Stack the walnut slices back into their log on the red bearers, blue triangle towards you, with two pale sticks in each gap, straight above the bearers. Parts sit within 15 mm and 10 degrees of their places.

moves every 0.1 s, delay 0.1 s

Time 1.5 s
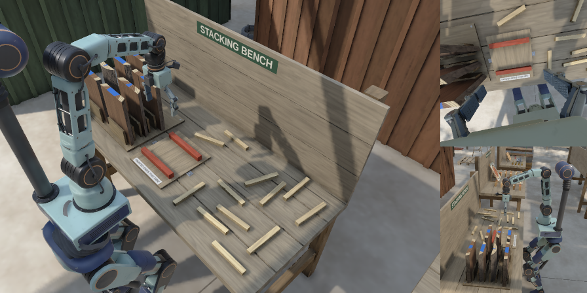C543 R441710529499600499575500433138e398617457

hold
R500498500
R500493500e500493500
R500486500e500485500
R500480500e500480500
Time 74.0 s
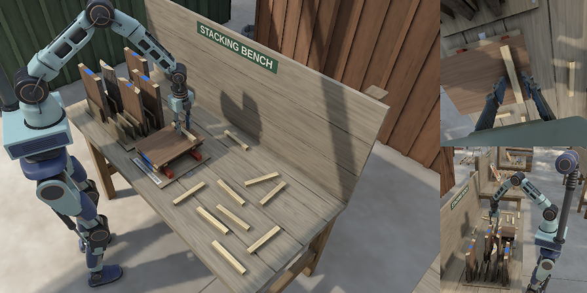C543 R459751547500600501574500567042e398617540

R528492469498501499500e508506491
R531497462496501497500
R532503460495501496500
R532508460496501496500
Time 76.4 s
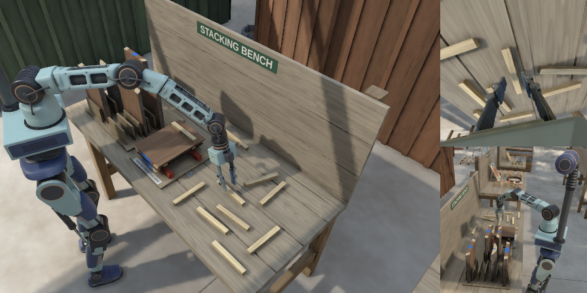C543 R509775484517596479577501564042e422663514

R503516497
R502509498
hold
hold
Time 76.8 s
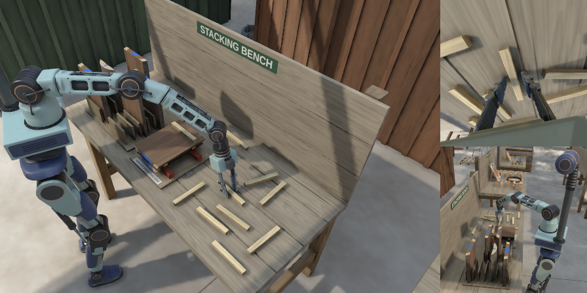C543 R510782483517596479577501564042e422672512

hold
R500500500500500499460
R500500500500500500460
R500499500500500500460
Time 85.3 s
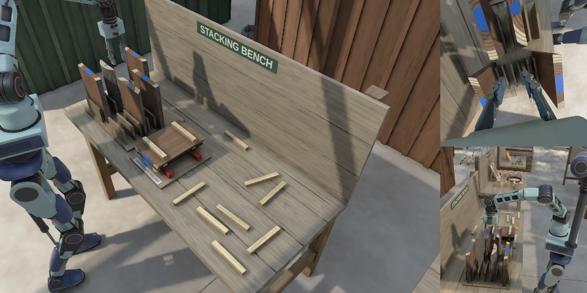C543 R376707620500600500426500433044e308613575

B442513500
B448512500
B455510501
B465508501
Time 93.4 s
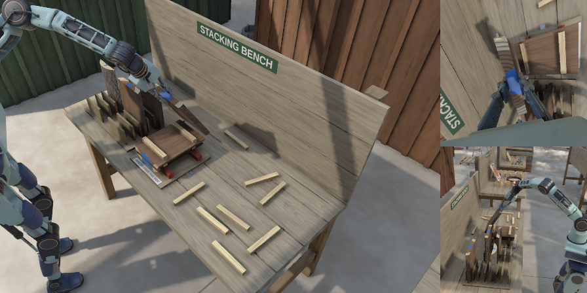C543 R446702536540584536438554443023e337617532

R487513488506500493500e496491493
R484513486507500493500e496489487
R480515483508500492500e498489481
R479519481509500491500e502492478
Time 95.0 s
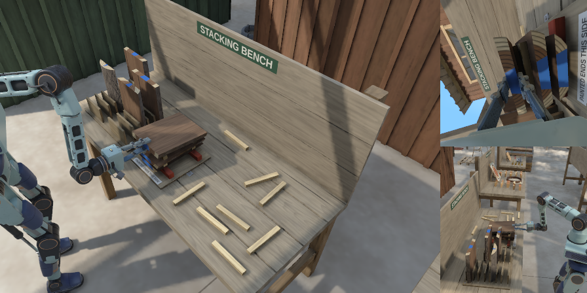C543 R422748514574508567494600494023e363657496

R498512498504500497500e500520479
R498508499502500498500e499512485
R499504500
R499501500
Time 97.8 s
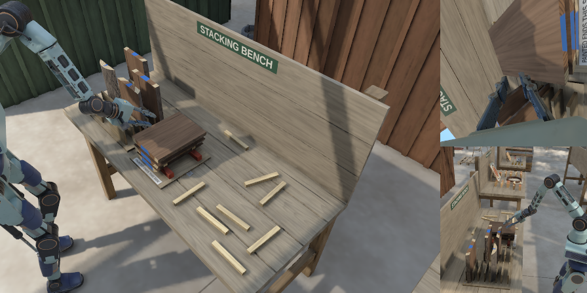C543 R423733538558564551451577458031e340612512

hold
B502499500
B507495500
B514489500
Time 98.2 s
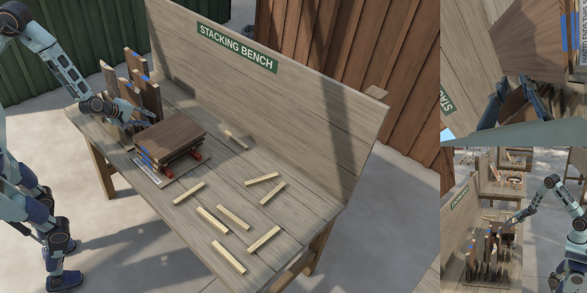C543 R424733538558564551452577458031e340612512

B521484500
B528479500
B534475500
B539471500
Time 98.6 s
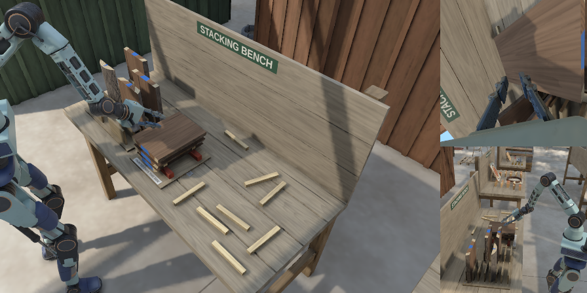C543 R436733536558564551452577458031e351612510

B542469500
B545467500
B548465500
B548464500
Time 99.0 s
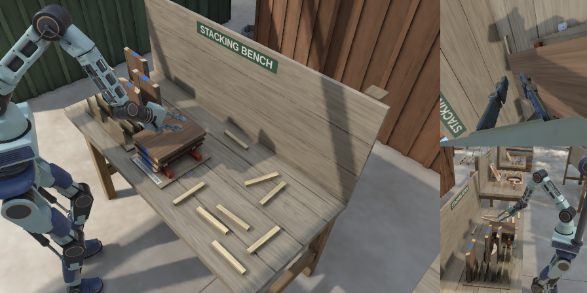C543 R460733531558564551452577458032e373612505

B547465500
B546465500
B544467500
B540470500
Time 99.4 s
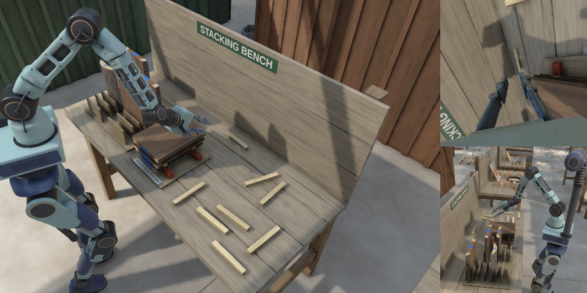C543 R486734526558564551452577458031e399612500

B537473500
B530478500
B524482500
B518487500
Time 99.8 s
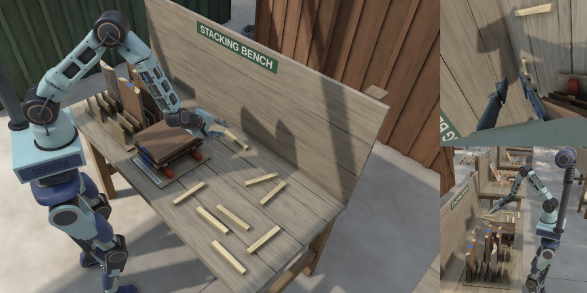C543 R504733522558564551452577458031e419612496

B511492500
hold
hold
hold
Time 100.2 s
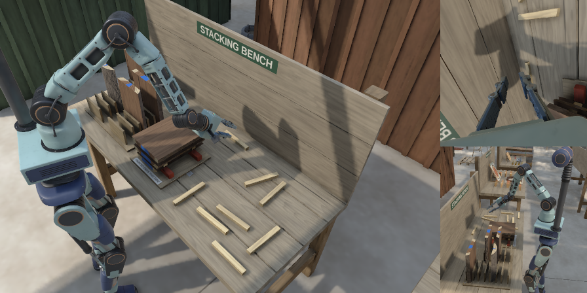C543 R509733521558564551452577458031e426612494

hold
hold
hold
R504504511496500504510
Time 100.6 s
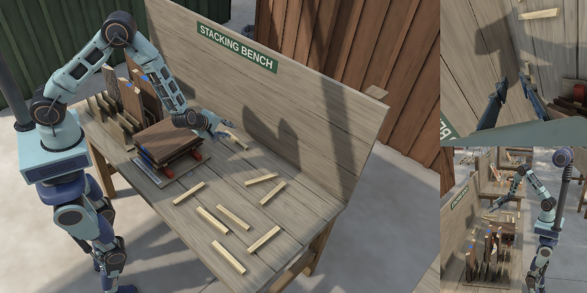C543 R508733521558564551452577458032e425612495

R508509523492500509500
R510513530490500511500
R510515528490501512500
R508515525491501510500
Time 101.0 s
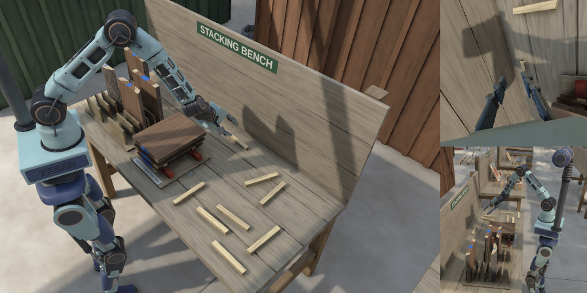C543 R512738531548576543442564450041e425613499

R507515522492501509500
R505519523491501510500
R504523525490501511500
R504528530489501512500
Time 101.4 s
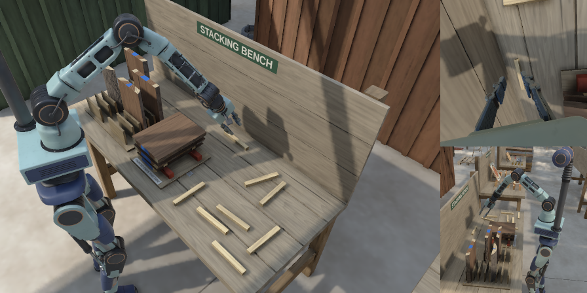C543 R515746541535588532433547443041e427621512

R504532531489501513500
R504533532489501513500
R504531530490501511500
R503526525493501508500
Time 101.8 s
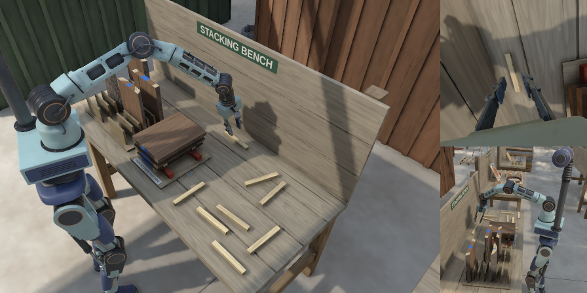C543 R517759555517597515426522437041e428645533

R503520519495501505500
R503510510498500502500
hold
hold
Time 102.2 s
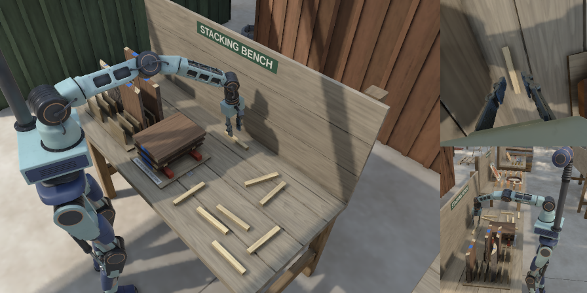C543 R517767561509599508424512436041e432665534

hold
R502510502
R503521503500501500500
R504527503500501500500
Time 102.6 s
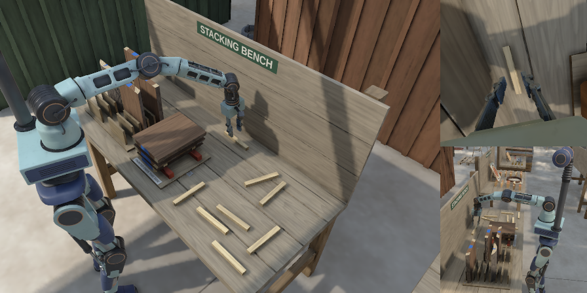C543 R518769562510599508424513436041e433666534

R504525503
R503521502
R502515501
R501509501
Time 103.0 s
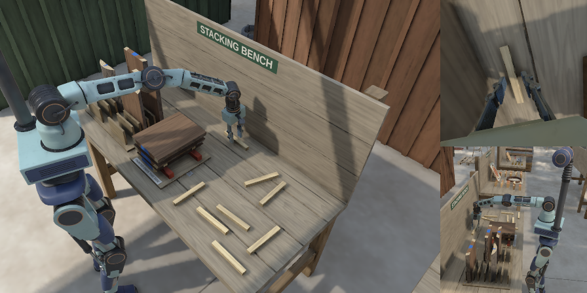C543 R519779563510599508424513436041e435678530

hold
hold
hold
R500500500500500500460
R500500500500500500460
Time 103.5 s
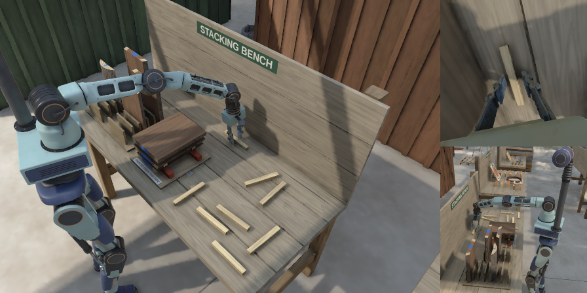C543 R519781563510599508424513436042e435680529

R500500500500500500460
R500500500500500500464
hold
hold
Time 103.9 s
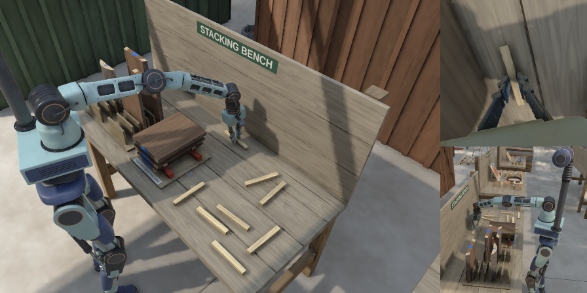C543 R519781563510599508424513436020e435680529

hold
hold
R500498500
R499488499
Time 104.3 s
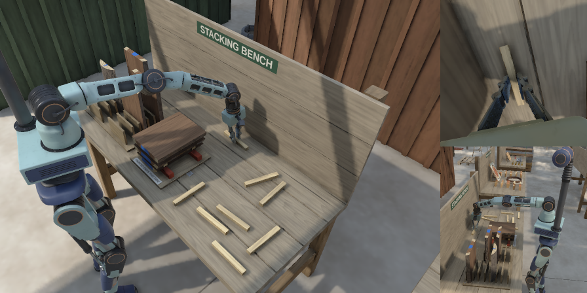C543 R519781563510599508424513436019e435680529

R495477499
R483467498499500501500
R471462496498499502500e477444525
R464461494498499503500
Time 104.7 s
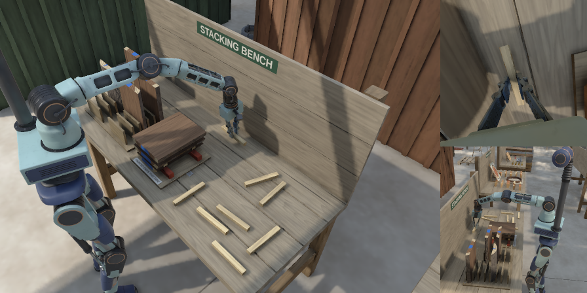C543 R515770562509599508424513436019e432667534

R462461493497499503500
R460462492497499504500
R459463491496499504500
R458465490496498504500
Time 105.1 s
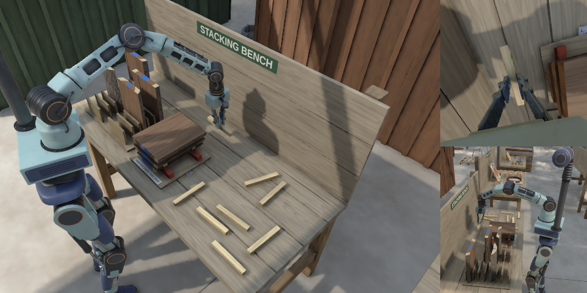C543 R498753559506600506424508435019e419642542

R456467490497498504500
R455472488497499503500e466465501
R452478487497499503500e465468500
R450488486e467471498
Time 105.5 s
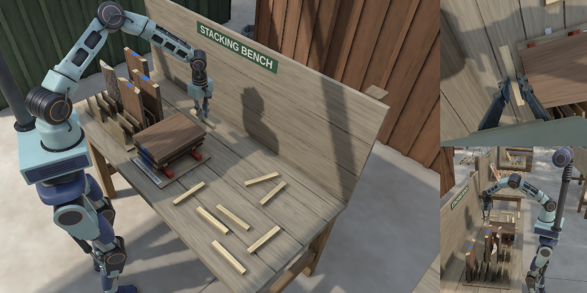C543 R478740554502600502426503433019e405624543

R452498485498500502500
R464507488
R479512494
R492514498
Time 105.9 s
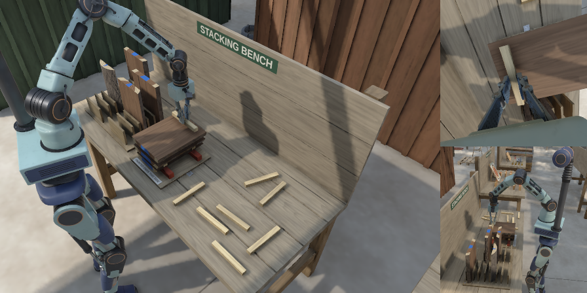C543 R459740549501600501426501433019e393613541

R498512499
R500507500
hold
hold
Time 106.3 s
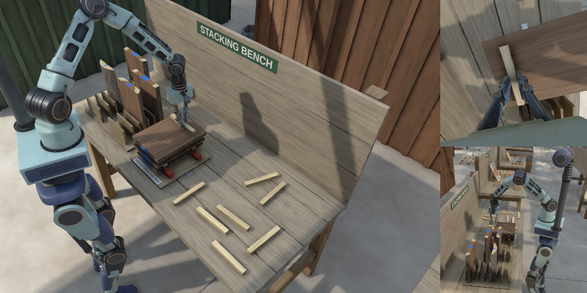C543 R458743548500600500426501433019e393614542

R500504500500500500523
hold
hold
hold
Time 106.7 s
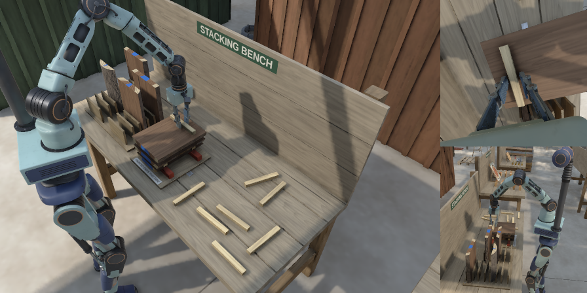C543 R458744548500600500426500433039e393614542

hold
hold
R500494500
R500483500
R506478495500502501500
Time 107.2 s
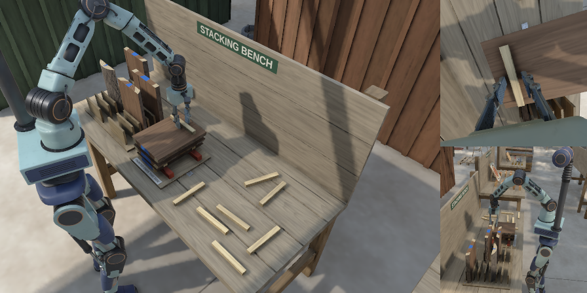C543 R458743548500600500426501433042e393614542

R515482487501505501500
R526488477502512502500
R533491471504519503500
R539496468505524503500
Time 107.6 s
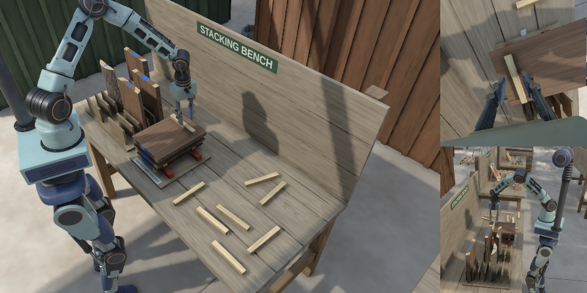C543 R464735543499600502420500440042e396611538

R542504470506527503500
R543511473507529502500
R543517474507530501500e537525487
R543520475508532500500e535527487
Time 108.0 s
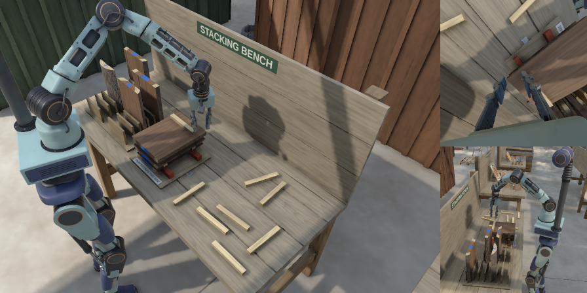C543 R482736530497599512403500476042e412618532

R543522477508532499500
R542523478507532499500
R542523478506533498500
R543523477505534497500
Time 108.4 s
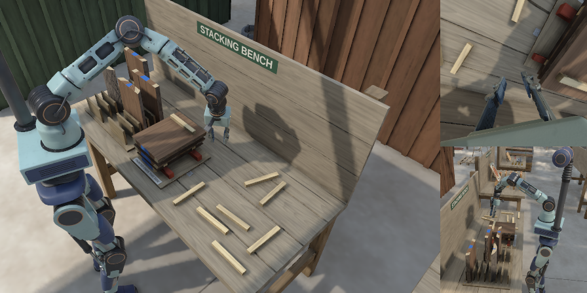C543 R501745519504597522403499524042e426630525

R542523477503532497500
R542523477501531498500
R543522477500530499500
R541521478499527499500
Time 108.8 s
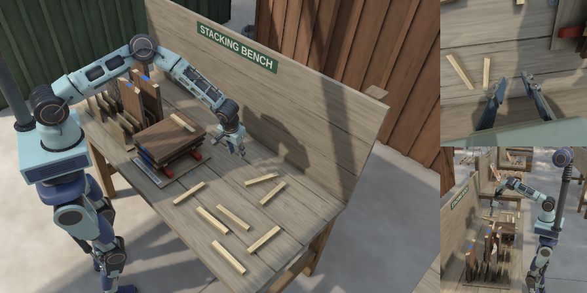C543 R520756509518596521426499568042e436643519

R539521478499524498500
R534519481500520498500
R525515487500514499500
R516510493500509499500
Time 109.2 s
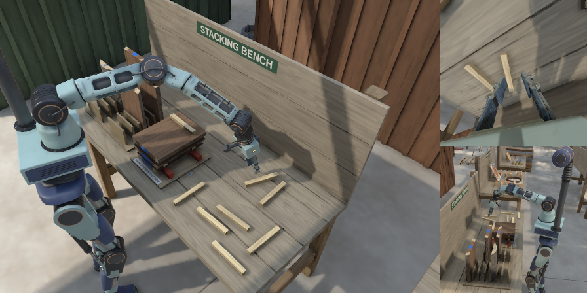C543 R536765499524596513455499589042e443660512

hold
hold
hold
hold
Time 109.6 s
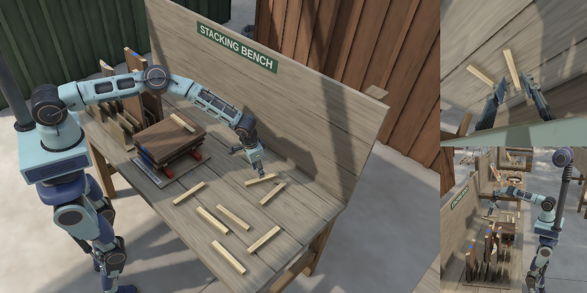C543 R540767497525596511462499593042e445665510

hold
R500500500
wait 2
R503510502
R506521503
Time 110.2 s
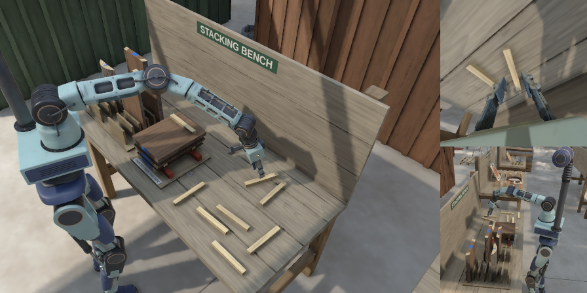C543 R540767497526596511462499593042e444665510

R507526503
R508523503
R506519502500501499500
R504516502
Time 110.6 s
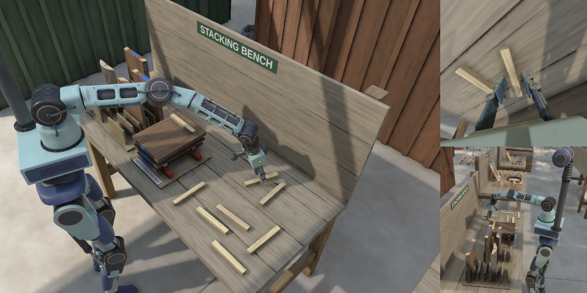C543 R543778499525596511462499593042e446675505

R502509501
R501502500
hold
hold
R500500500500500500460
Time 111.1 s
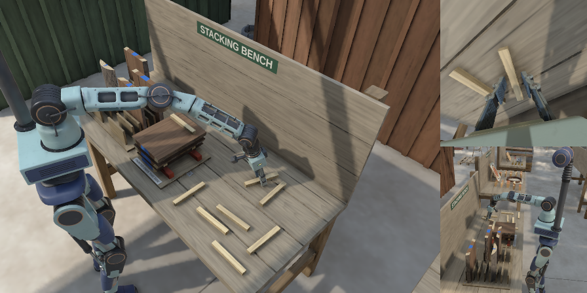C543 R544781499526596511463500593042e446679503

R500500500500500500460
R500500500500500500460
hold
hold
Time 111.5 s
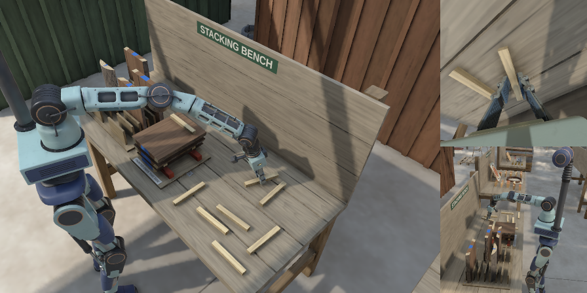C543 R544781499526596511463500593020e446679504

hold
R500498500
R498489499499498500500e499491507
R495480499499496500500e497482513
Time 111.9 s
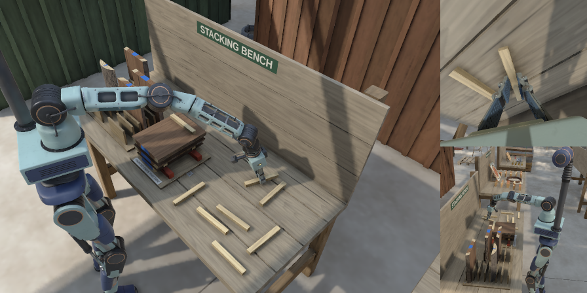C543 R544781499526596511463500593019e446679504

R486479501500488500500
R477482502500478500500
R471484503500471501500
R469483504500467501500
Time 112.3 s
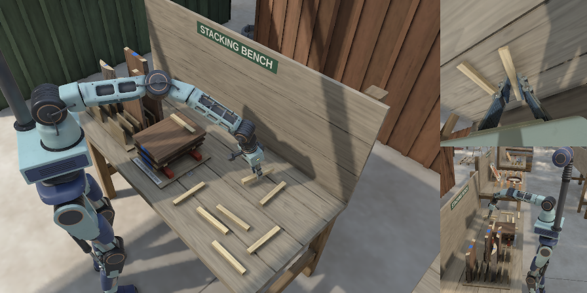C543 R538773499524596515446501584019e445668509

R469484503500465501500
R470484503499465501500
R471485502499464501500
R472486503500465501500e497486497
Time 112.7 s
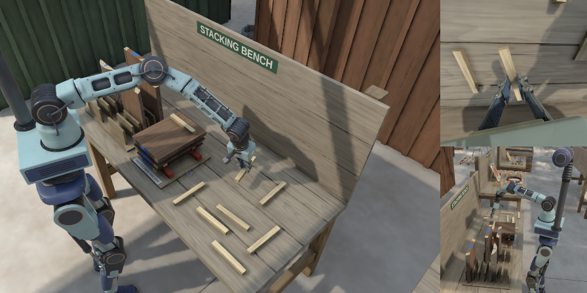C543 R525766501514596524412501547019e443654509

R472486502500464501500e496488500
R472486502500464501500
R474486502500464501500
R475488501499465501500
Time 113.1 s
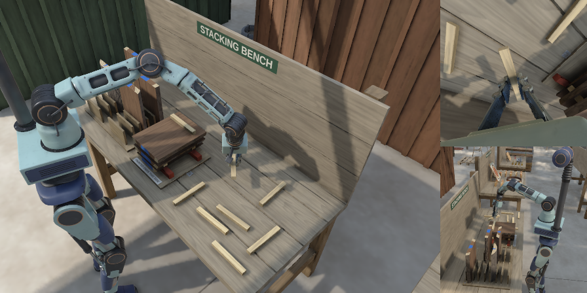C543 R512759502499596528400501495019e442648508

R475487502499465500500
R475488502500465500500
R475488501500465501500
R475488502500465501500e492489510
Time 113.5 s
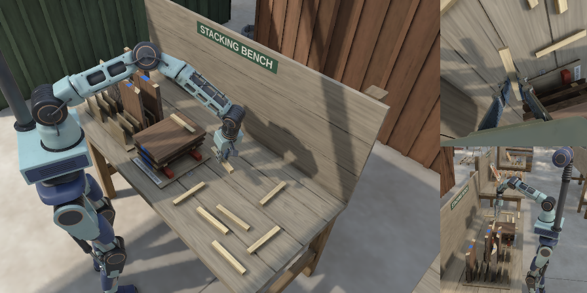C543 R501754503486596523417501445019e439642510

R475488503499465500500
R476488503499465500500
R476489502499465501500
R477490502500465501500
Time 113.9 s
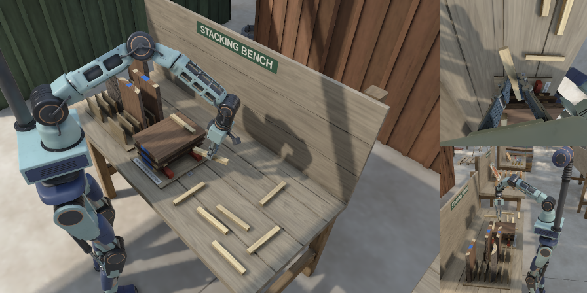C543 R490749504476596512457501410019e435635515

R476489503500465501500
R476489503499466500500e481481514
R477490503499466500500e479481515
R476490503500465501500e478480512
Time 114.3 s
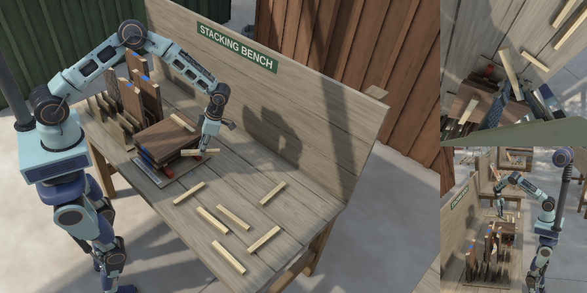C543 R480744505473596498509500400019e427627520

R476491504500466501500
R474491504499465500500
R474492506499465500500
R475493507500465500500
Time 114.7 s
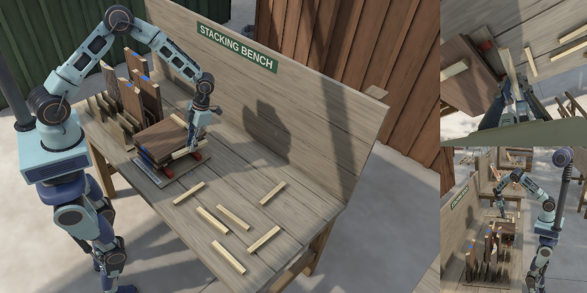C543 R469740506478596484559500419019e416616524

R475494507500466501500
R474495508499466501500
R473496510499466500500
R472497511500467500500
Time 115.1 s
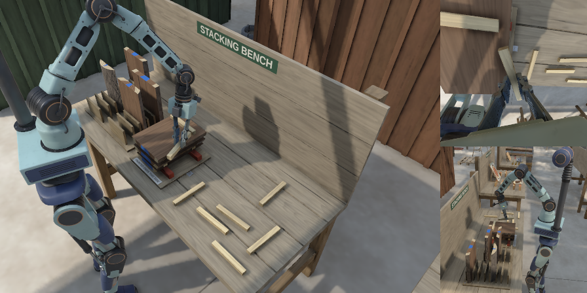C543 R457737510489596475592500461019e404606524

R472499512500466500500
R471500513500466500500e472485498
R470501514499466501500
R469502515499466501500
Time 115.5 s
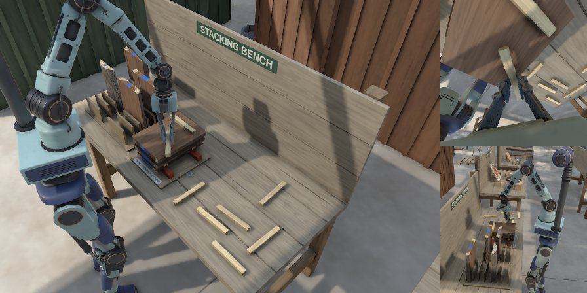C543 R445737515504596473599499512019e391598523

R470503515500468500500
R471504515501471500500
R477508511500479501500
R486512507500488501500
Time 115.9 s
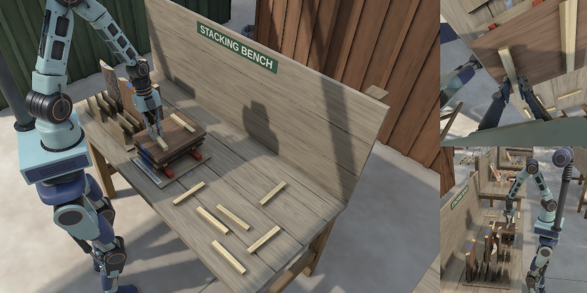C543 R431738521517596478581499558019e381593521

R494514503500495501500
R499512501
R500507500
hold
